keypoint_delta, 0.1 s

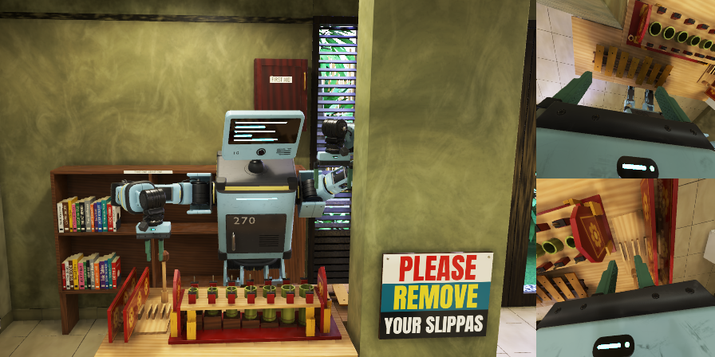R -391 542 1558, 1 100 0, -100 1 -7, 30. L 239 305 1679, 0 100 0, -100 0 -7, 110. Base. Camera 1538, 0 17 99, 100 -1 0

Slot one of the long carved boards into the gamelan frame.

R452512520499501500499500500 L500500500 B500500500
